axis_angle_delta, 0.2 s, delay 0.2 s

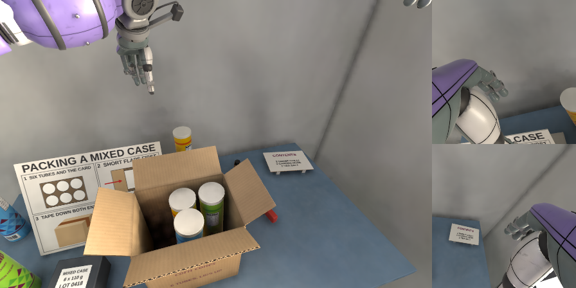R 490 -112 668, 0 0 -100, 100 0 0, 96, tips 15 -12 123, 21 106 124, 4 106 125, -13 107 122. L 559 382 475, -5 -3 -100, -58 -81 5, 71, tips 15 -4 125, 24 -90 126, 7 -90 125, -10 -40 66. Base. Head 20 38. Camera 136 29 679, 74 27 -62, 34 -94 0

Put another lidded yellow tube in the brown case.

right position: 0.0 0.0 0.0
left position: 3.3 -0.4 -3.6; rotation: -0.06 -0.01 -1.00 8.0; gripper: 8.7; thumb: 0.0 0.8 0.0; index: 0.0 -0.8 0.0; middle: 0.0 -0.8 0.0; ring: 0.0 0.0 0.0
base: 0.0 0.0 0.0
head: -0.1 -0.1
